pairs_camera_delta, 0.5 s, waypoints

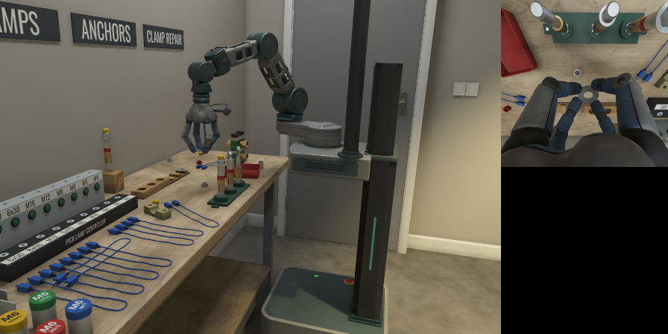R -173 -69 1423, -2 97 26, -89 10 -45, 30, tips 0 -20 156, 29 0 157, 0 30 157, -20 0 157. Base. Camera 452, 1 -97 -26

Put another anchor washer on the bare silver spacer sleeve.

position x=+99 y=-24 z=-63 rotation rx=+0.0 ry=+0.1 rz=-0.4 grip=-14 thumb thumb_x=+0 thumb_y=+7 thumb_z=-3 index index_x=-13 index_y=+2 index_z=-5 middle middle_x=+1 middle_y=-13 middle_z=-5 ring ring_x=+8 ring_y=+2 ring_z=-3 | base forward=+0 left=+0 turn_left=+0.0
